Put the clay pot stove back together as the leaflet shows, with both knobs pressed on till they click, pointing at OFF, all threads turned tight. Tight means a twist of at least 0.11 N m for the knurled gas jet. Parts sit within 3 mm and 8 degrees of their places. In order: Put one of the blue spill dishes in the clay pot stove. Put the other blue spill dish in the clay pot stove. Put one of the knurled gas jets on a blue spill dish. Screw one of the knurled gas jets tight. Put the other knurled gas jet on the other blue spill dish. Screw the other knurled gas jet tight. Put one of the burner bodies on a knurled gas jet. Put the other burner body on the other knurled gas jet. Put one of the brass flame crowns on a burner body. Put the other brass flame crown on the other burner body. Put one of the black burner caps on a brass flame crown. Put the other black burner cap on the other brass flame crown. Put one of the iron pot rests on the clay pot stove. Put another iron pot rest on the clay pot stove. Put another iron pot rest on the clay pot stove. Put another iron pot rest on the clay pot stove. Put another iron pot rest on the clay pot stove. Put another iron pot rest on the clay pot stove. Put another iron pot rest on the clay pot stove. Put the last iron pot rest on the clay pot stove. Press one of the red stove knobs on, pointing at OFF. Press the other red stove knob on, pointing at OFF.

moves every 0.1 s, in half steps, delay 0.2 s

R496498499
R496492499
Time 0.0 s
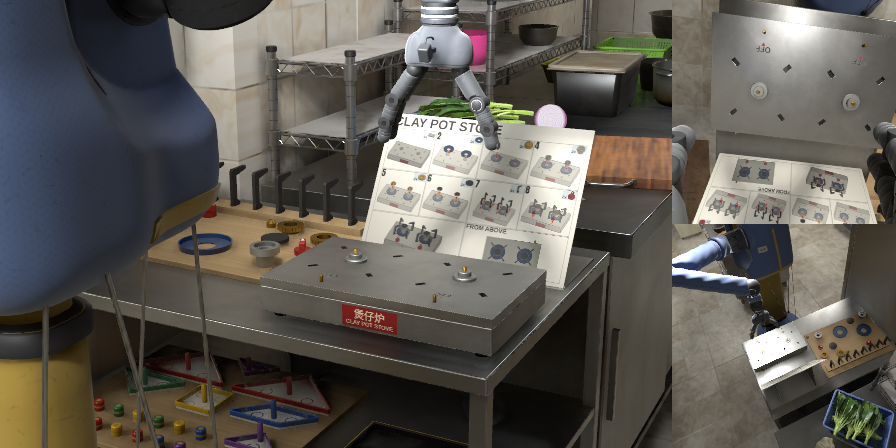C517 R539589668500600500410500544152t500408677i515590678m485590678e592469580

R496478499e503486496
R498462498e503468496
R496450497e503458496
R496444497e501458494
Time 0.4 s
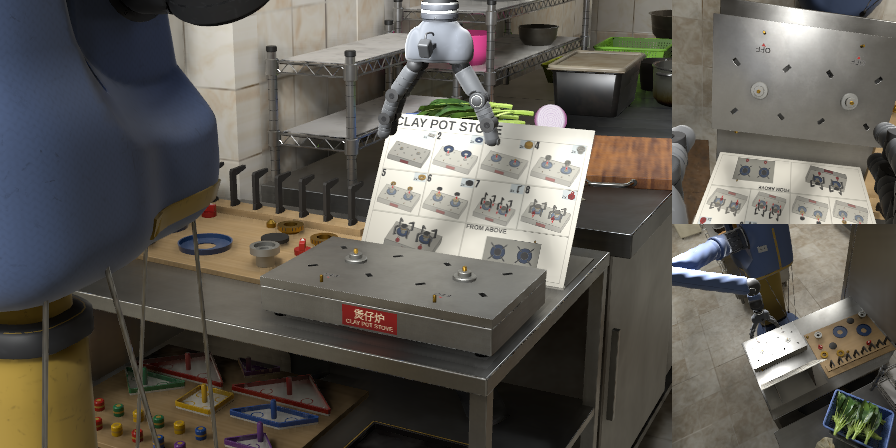C517 R539584668500600500410500544152t500408677i515590678m485590678e592465580

R496448499e501460494
R496456499e503466496
R498458500e502466498
R498462500e502466498
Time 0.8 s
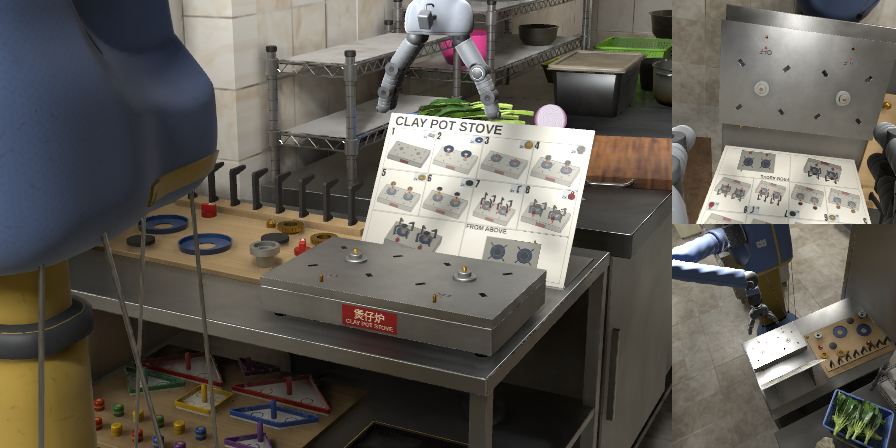C517 R538574667500600500410500544152t500408677i515590678m485590678e592455579

R496476499e504476501
hold
hold
hold
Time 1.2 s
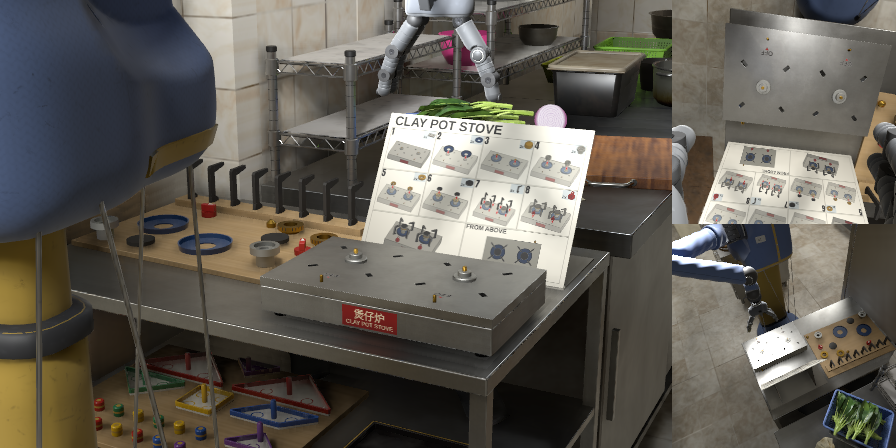C517 R538569668500600500410500544152t500408677i515590678m485590678e592449580

hold
hold
R507502483500504500500
R522508465500510500500
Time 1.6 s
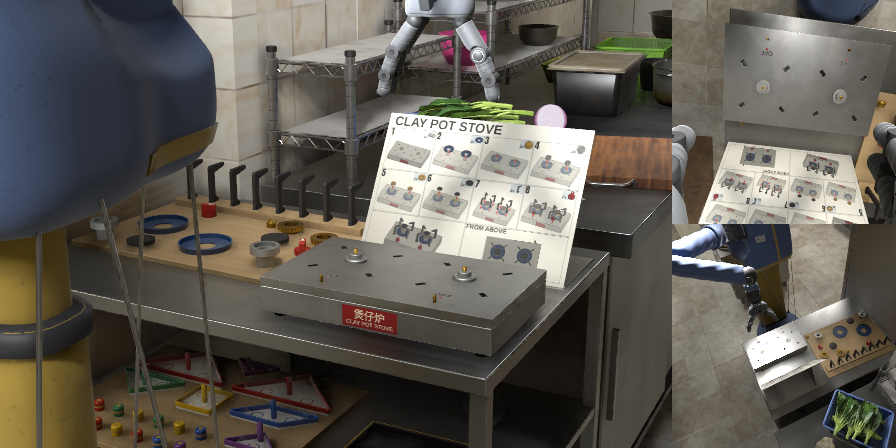C517 R539569668500600500410500544152t500408677i515590678m485590678e592449580

R539516443500522500500
R550520427500534498500e522536410
R553522421500540498500e520538402
R553520423498542500500e518544402
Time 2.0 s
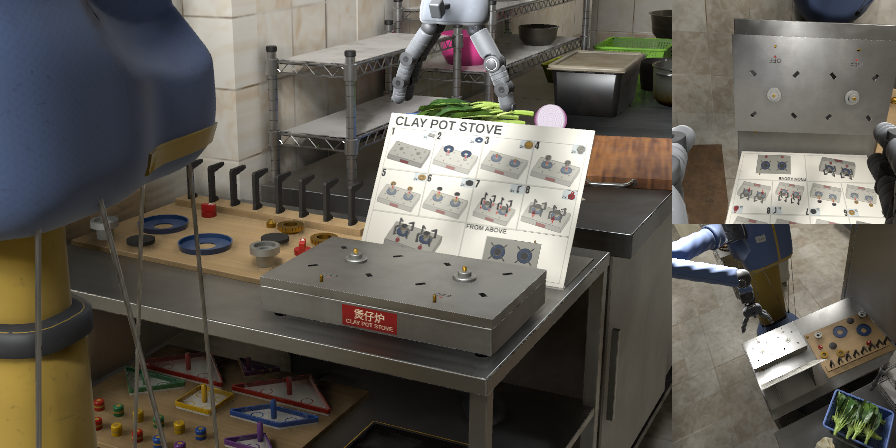C517 R547573657500600500419500558152t500408677i515590678m485590678e596455566

R547518431498538500500e512542411
R540518441498530498500
R532514452498522498500
R525510459498516498500
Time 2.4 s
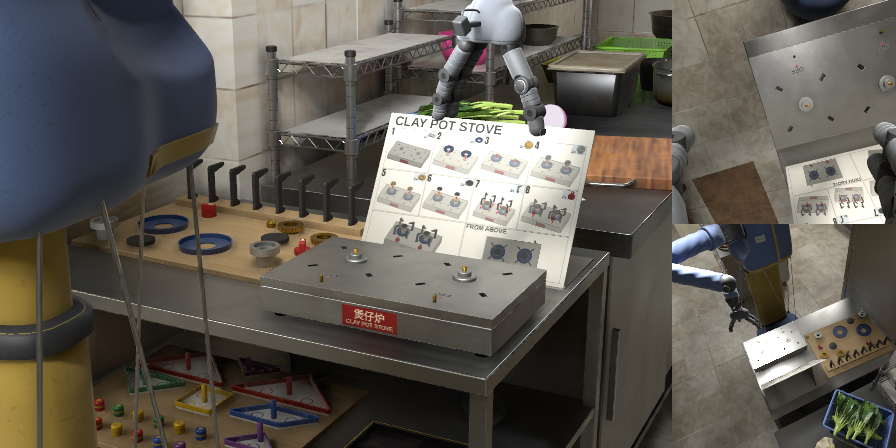C517 R558578642500600500438499578152t500408677i515590678m485590678e599463547

R519506471500510498500
R511504480500504500500
R504500488
hold
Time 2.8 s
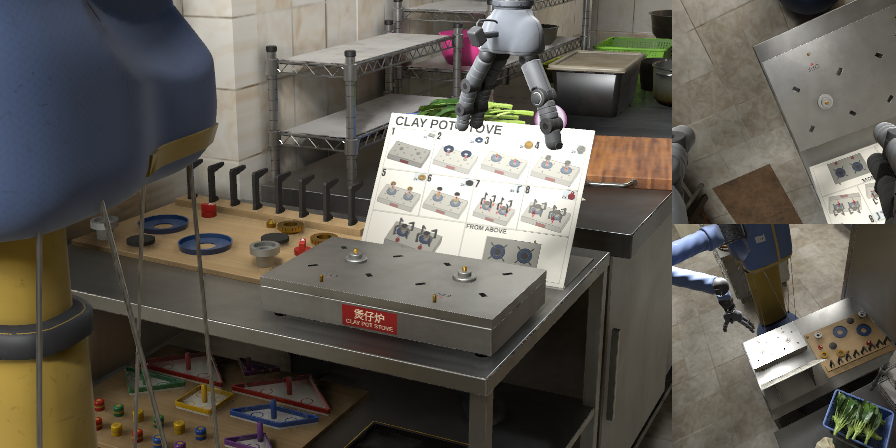C517 R563580635500600500444500583152t500408677i515590678m485590678e599468537

hold
hold
hold
hold
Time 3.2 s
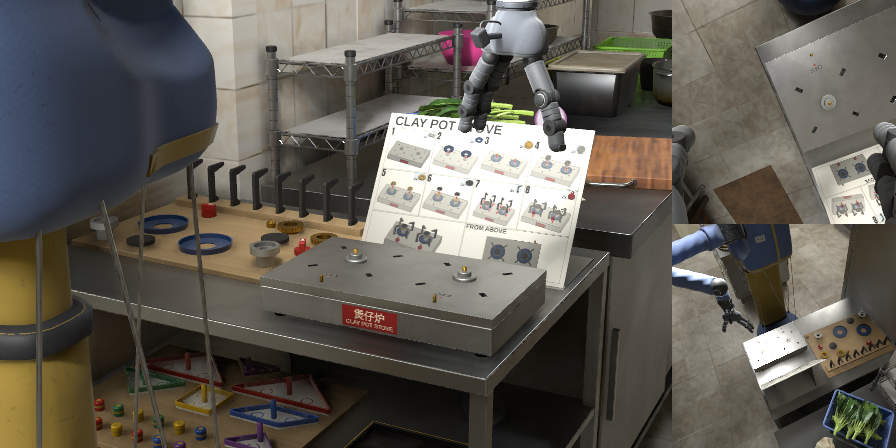C517 R563580635500600500444500583152t500408677i515590678m485590678e599468537

R494494497
hold
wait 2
B500501501
B500506503
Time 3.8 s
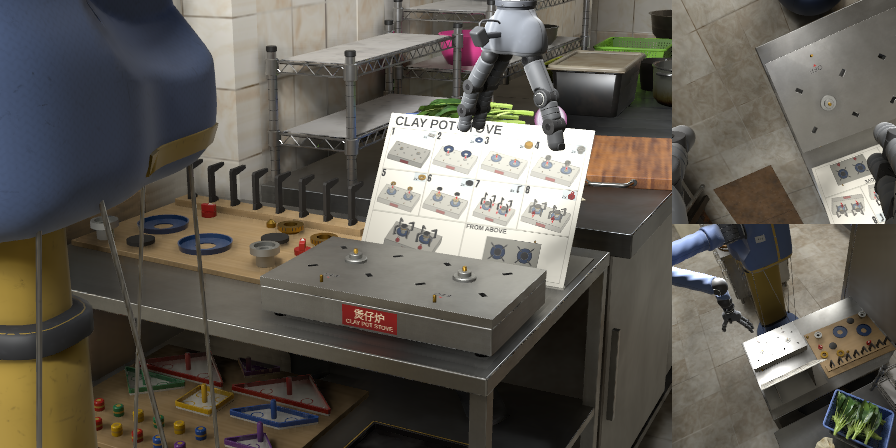C517 R563580634500600500444500583152t500408677i515590678m485590678e599468537

B500514507
B499523511
B499532515
B499539519
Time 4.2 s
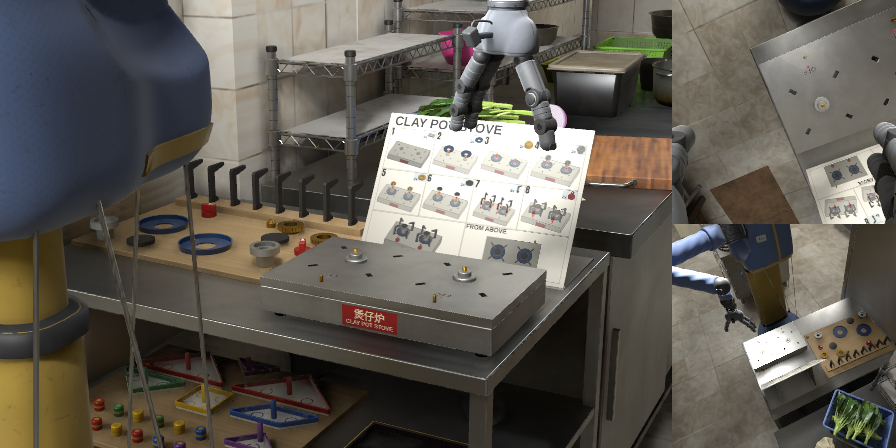C517 R557580640499600500443500582152t500408677i515590678m485590678e594468544

B499546523
B498553526
B498558528
B498563531
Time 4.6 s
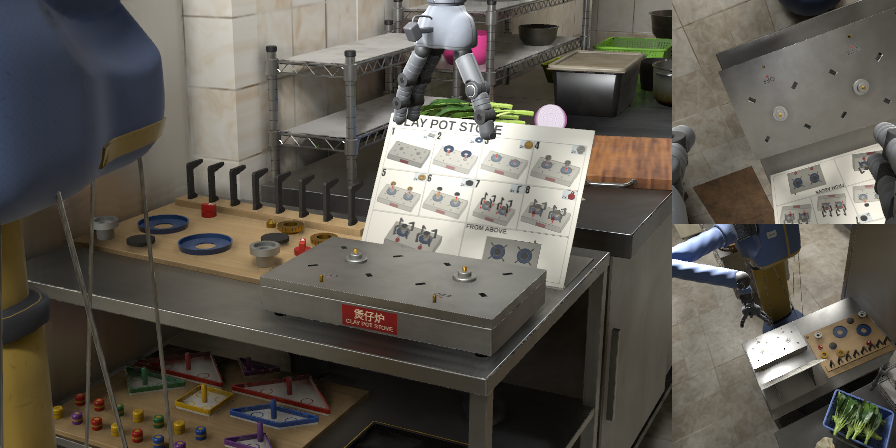C517 R533580658500600500437500578152t500408677i515590678m485590678e577468565

B498567533
B497569534
B497571535
B497571535
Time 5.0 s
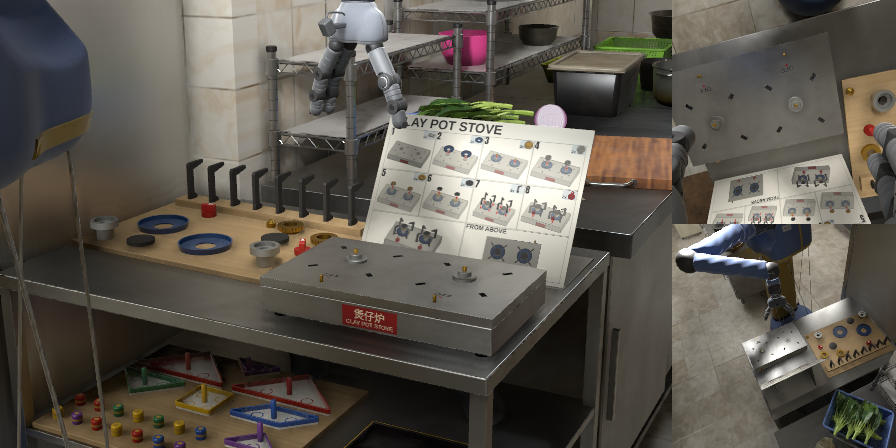C517 R491580684500600500429500571152t500408677i515590678m485590678e549468593

B497570534
B497567533
B498565532
B498561531
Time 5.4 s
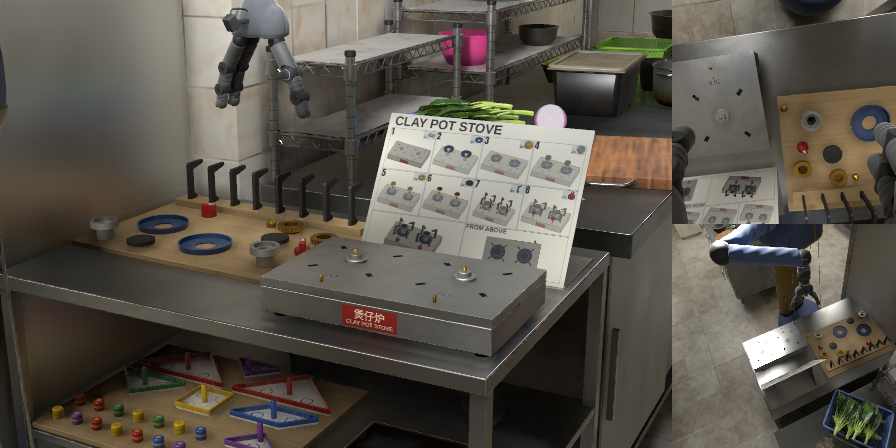C517 R451579704500600500422500563152t500408677i515590678m485590678e518468619

B498556528
B498551525
B499544521
B499536517
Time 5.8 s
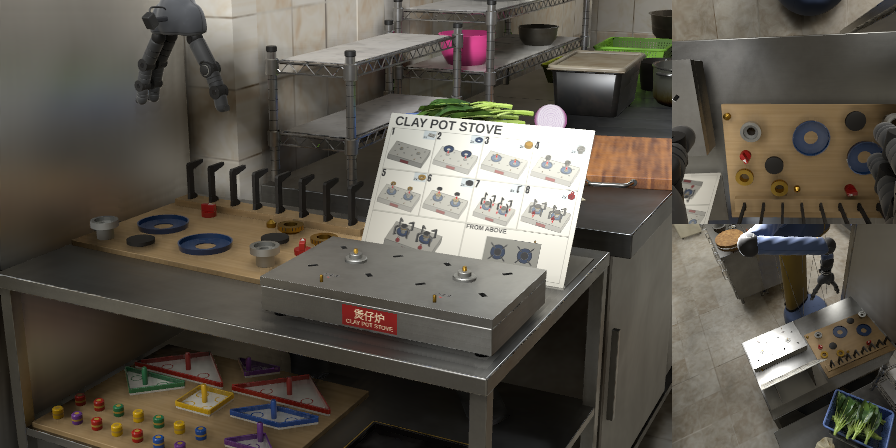C517 R421580716500600500418500557152t500408677i515590678m485590678e490469638

B499528514
B499519510
B500511505
hold
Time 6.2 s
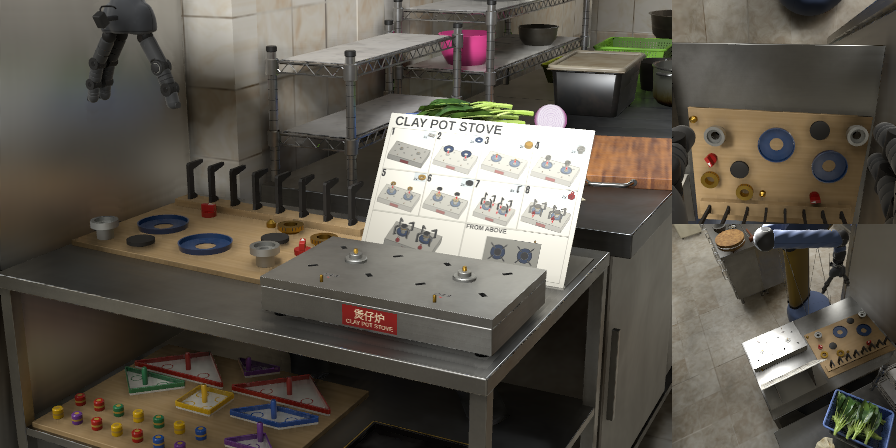C517 R402579722500600500415500553152t500408677i515590678m485590678e475469647

hold
hold
hold
hold
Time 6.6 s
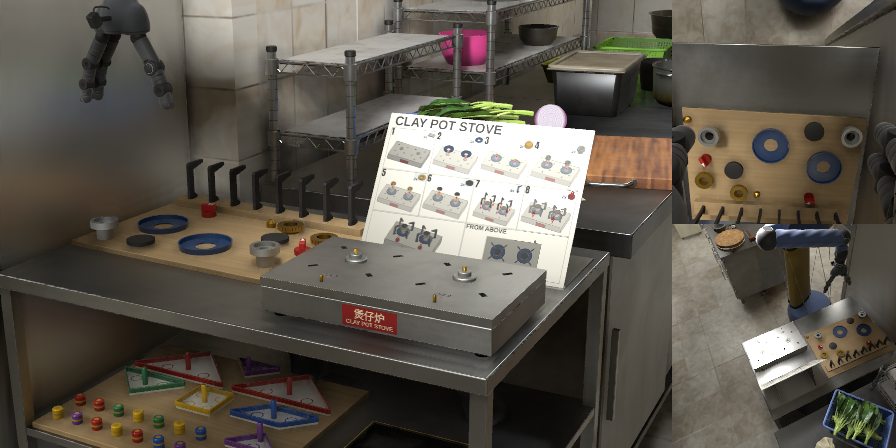C517 R402580722500600500415500553152t500408677i515590678m485590678e474469647

R505516509t500507500i500493500m500493500
R519540521t500512500i500488500m500488500
R533568534t500511500i500489500m500489500
R543588545500498500500t500509499i500491499m500491499e496528524
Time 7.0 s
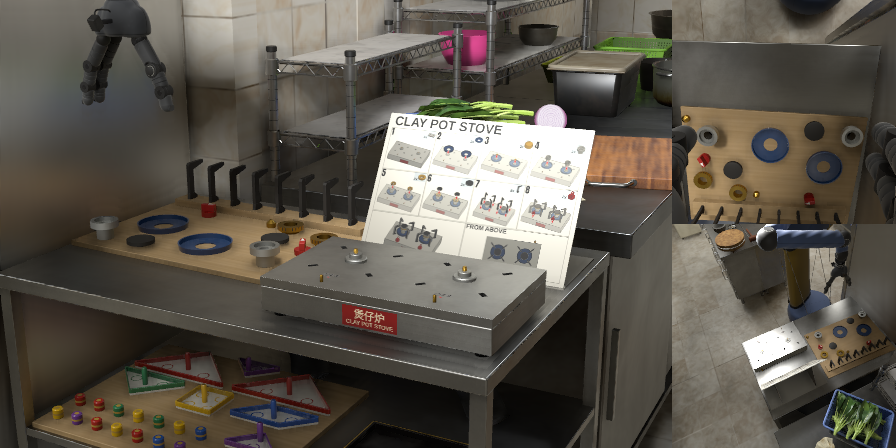C517 R404586725500600499415500553141t500417677i515581679m485581679e473470649

R549600550502496500500t500506500i500496500m500496500e494524527
R548600552t500499500i500497500m500497500
R548600552504498499500t500499500i500499500m500499500
R548602552502498498500t500501500e487534543
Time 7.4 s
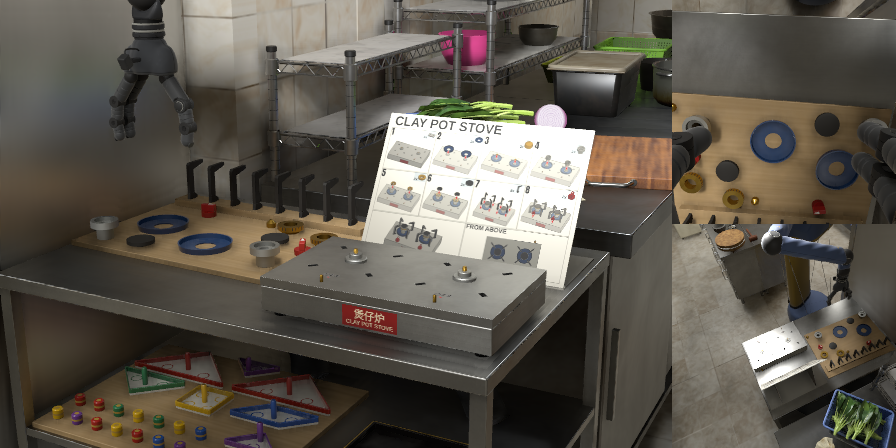C517 R415608737500600499414500552130t500422677i515575678m485575678e471475657

R547604550t500504501i500497501m500497501e482534548
R543604547504498499500t500502500i500499500m500499500e480538549
R537596536t500504500i500497500m500497500e484542540
R528586529504498501500t500499499i500502499m500502499
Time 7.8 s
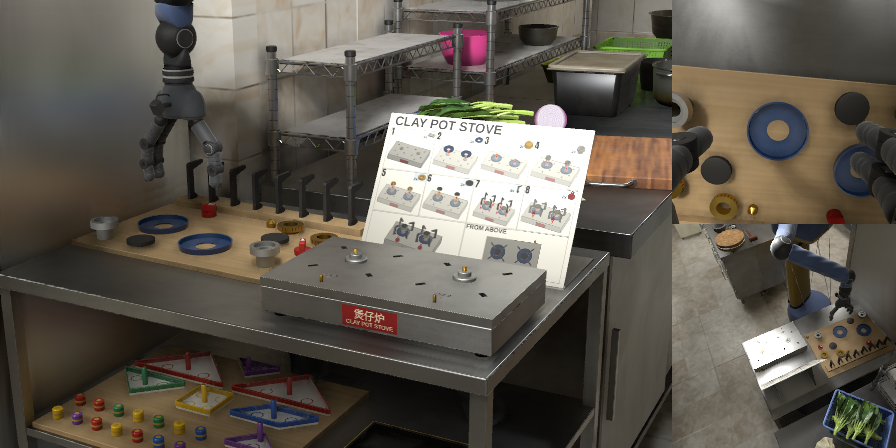C517 R425631748500600498414501550125t500425677i515573679m485573679e467482668

R515574519t500499499i500502499m500502499e490554523
R509558509m500502500e497562506
R504542503
R500528500e500540498
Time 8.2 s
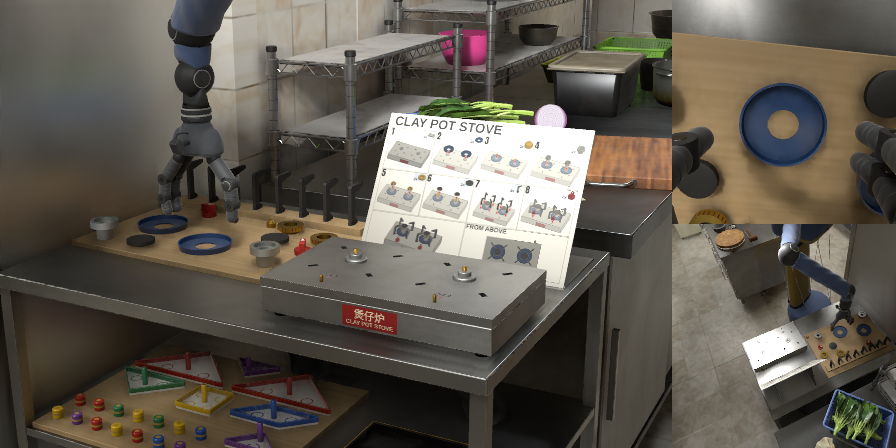C517 R429647751500600499413501550127t500425676i515574678m485574678e464492674

R498510502e500524498
R498502498e500516500
Re500506500
hold
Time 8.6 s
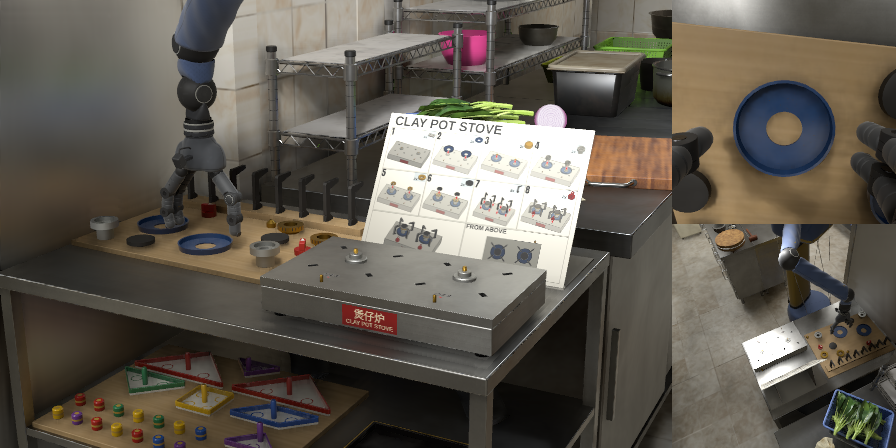C517 R429650752500600499413500550127t500424676i515574678m485574678e464497673

R498498498
R501514496e498522502
R503528496e498536500
R503530496e498534500
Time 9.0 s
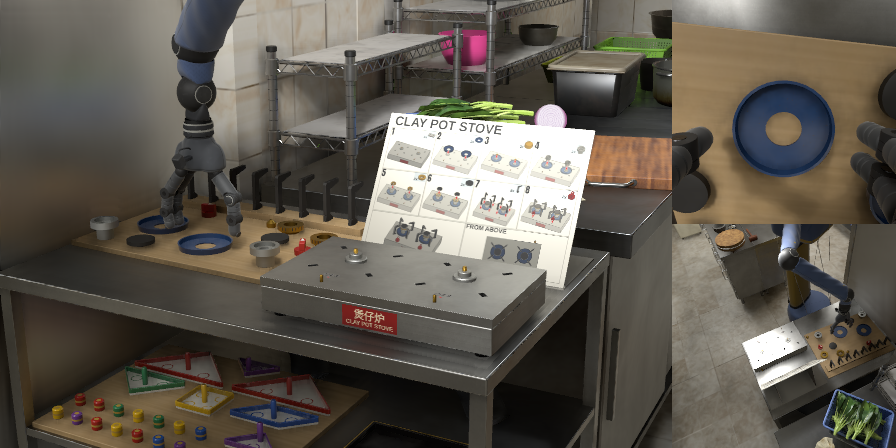C517 R429651752500600500413500550127t500424676i515574678m485574678e465498673

R500522498
R498510498
hold
hold
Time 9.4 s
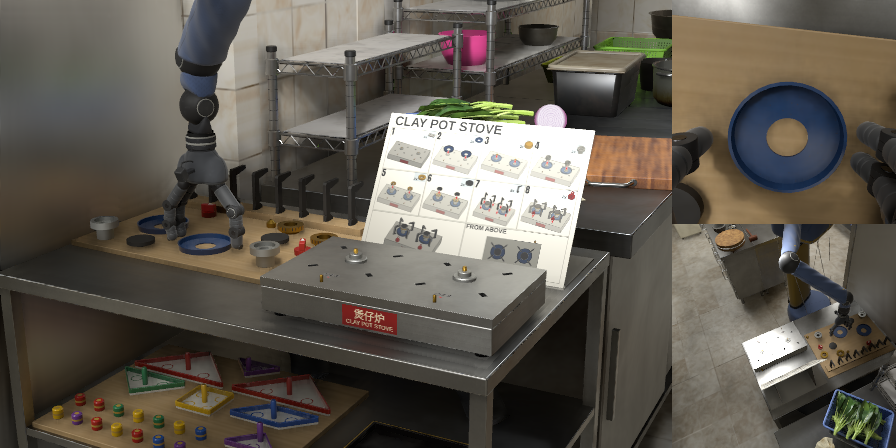C517 R430657751500600500413500550127t500424676i515574678m485574678e464503673

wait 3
R498496500
hold
R496496499
hold
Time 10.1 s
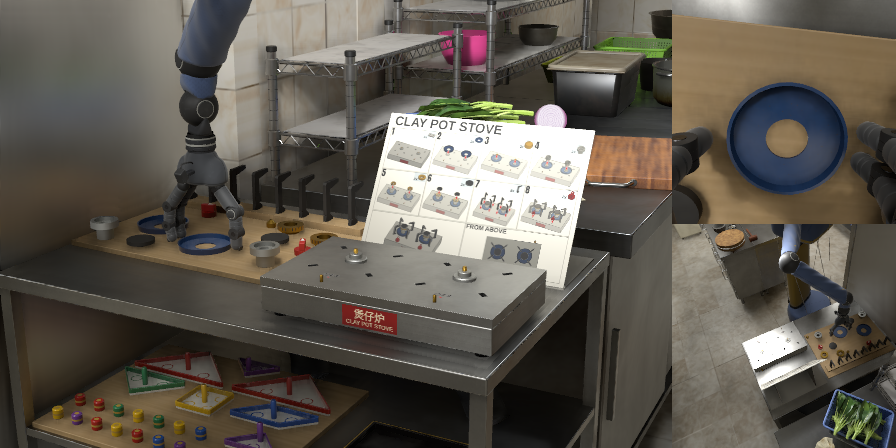C517 R430657751500600500413500550127t500424676i515574678m485574678e464503673

R498496500
hold
R498498498
R498500498
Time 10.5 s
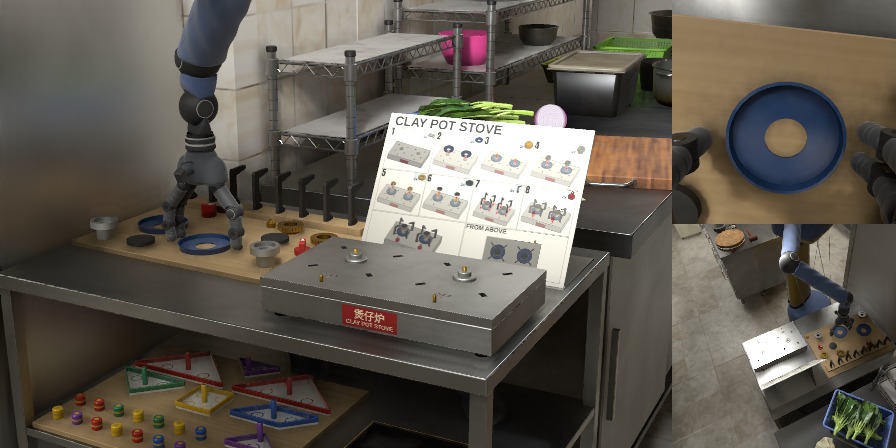C517 R430657752500600500413500550127t500424676i515574678m485574678e464503673

R498502498
R498504498
R496504497
R496504497
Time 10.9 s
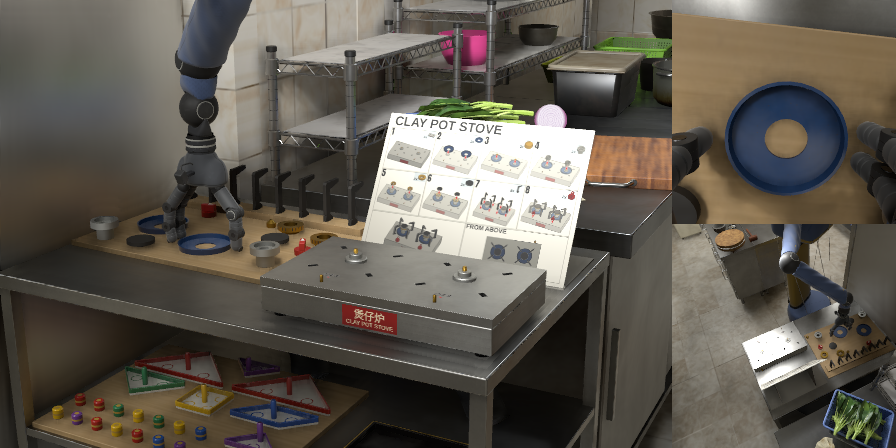C517 R430658752500600500413500550127t500424676i515574678m485574678e464504674

R498496498
hold
hold
hold
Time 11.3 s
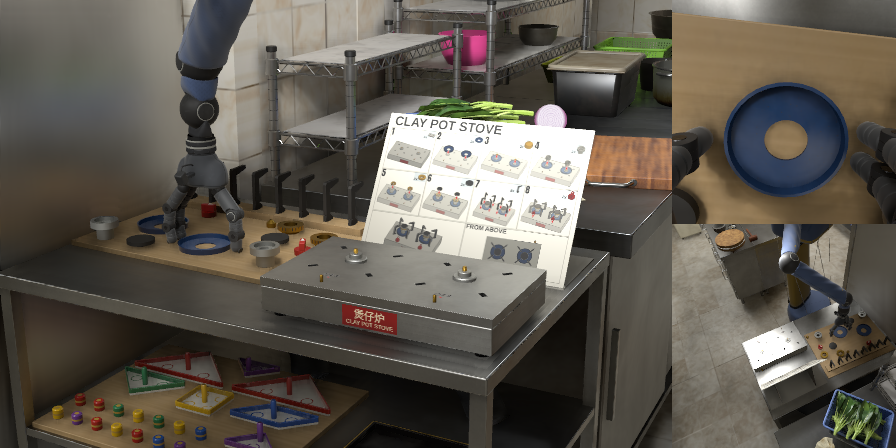C517 R430658752500600500413500550127t500424676i515574678m485574678e464504673

hold
hold
R496496499t500507500i500494500m500496499
R496498499
Ri500494500m500496500
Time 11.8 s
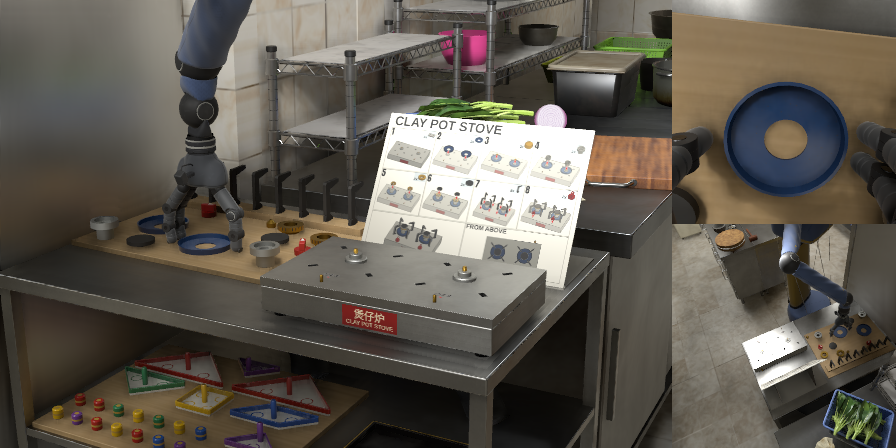C517 R430658752500600500413500550125t500426676i515573678m485573678e464504673

Ri500494500m500494500
Ri500494500m500493500
Rt500501500i500494500
Rt500502500i500494500m500493500
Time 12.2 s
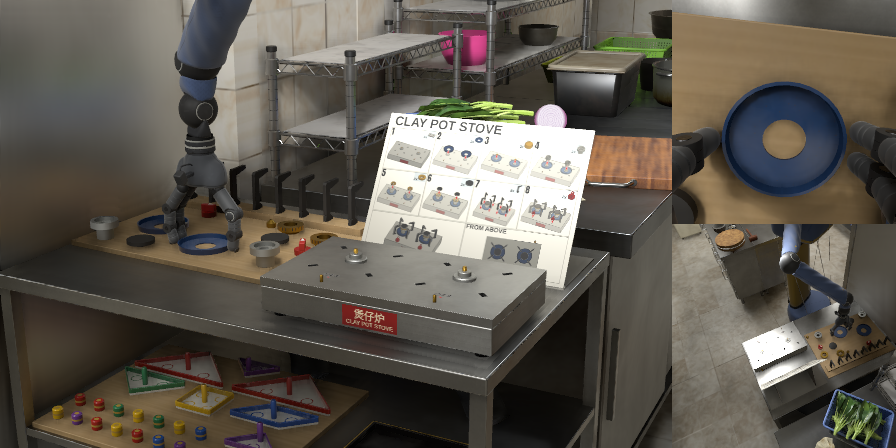C517 R429658752500600500413500550112t500431676i515565677m485567677e464504674

Rt500503500i500493501m500493501
Rt500503500i500493501m500493501
Rt500499501i500499501m500493501
Rt500499500
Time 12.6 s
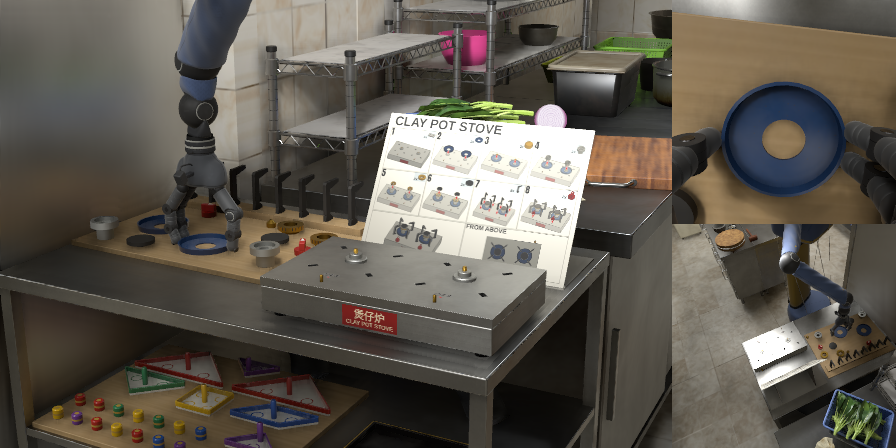C517 R429658752499600500413500550107t500432677i515562678m485562678e464504673

Rt500505500i500497500m500497500
Rt500512500i500492500m500494500
Rt500518500i500487500m500489500
Ri500486500m500487500
Rt500517500i500484500m500485500
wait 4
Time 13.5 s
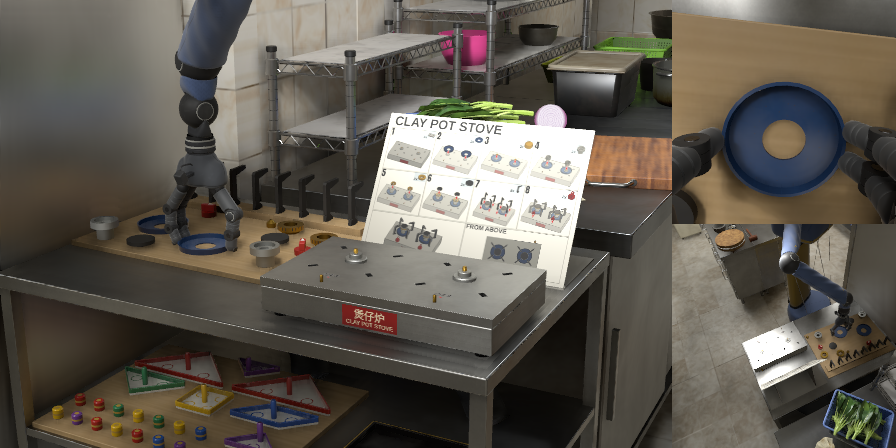C517 R429658752499600500413499550104t500435676i515561678m485562678e464504673

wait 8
R503474494
R512450488
R535432471
R561428449
R582440430e541472409
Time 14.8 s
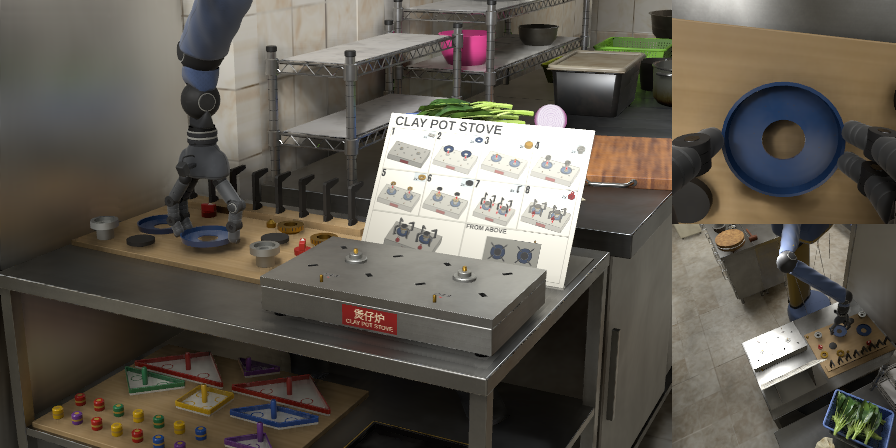C517 R435648747500600500413500550103t500435676i515561678m485561678e468500667

R593458422
R600472421
R598478418
R598478420
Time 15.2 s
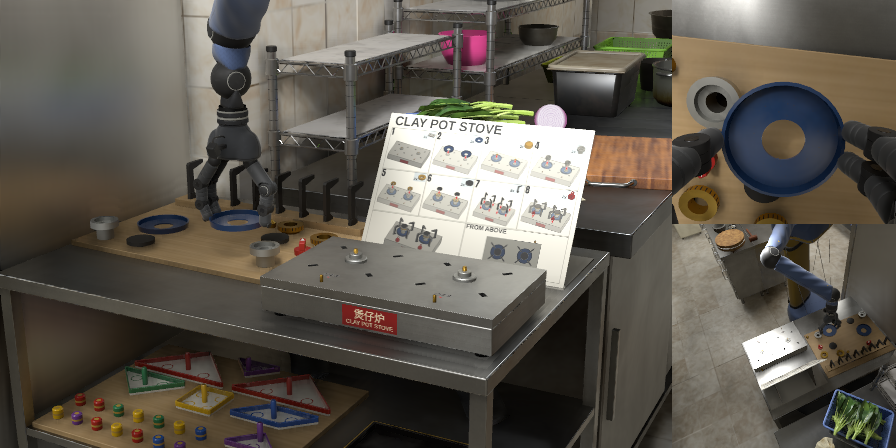C517 R456640731500600500413500550103t500435676i515560678m485561678e477496644

R598478418
R598480418
R600480419
R598478418
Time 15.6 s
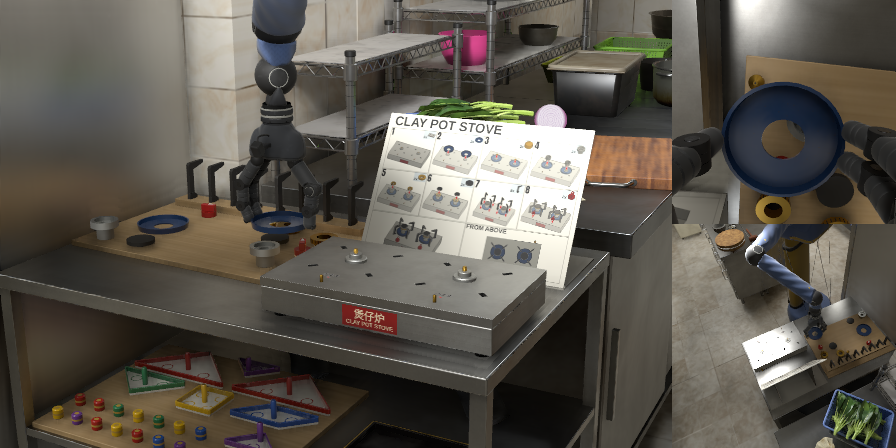C517 R478636713500600500413500550103t500435676i515560678m485561678e481496621

R598478418
R600480421e501508429
R600480419e496512435
R598478418e495512441
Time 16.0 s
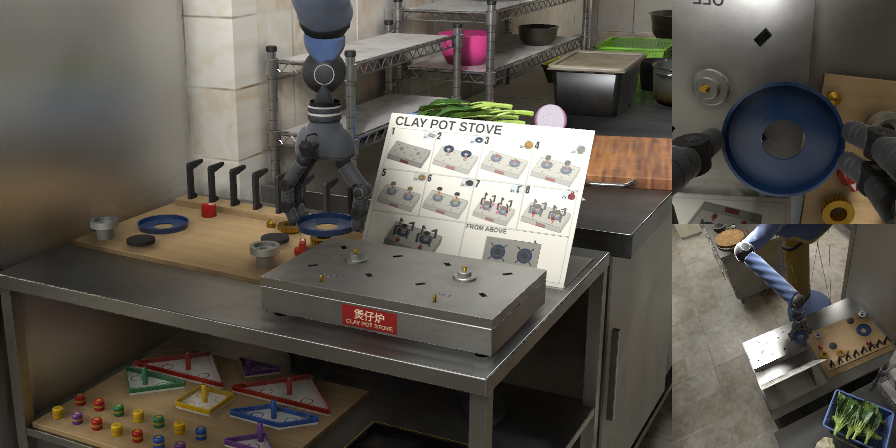C517 R497633698499600500413499550103t500435676i515560678m485561678e482496602

R598476420
R598480420
R598482416
R598482418
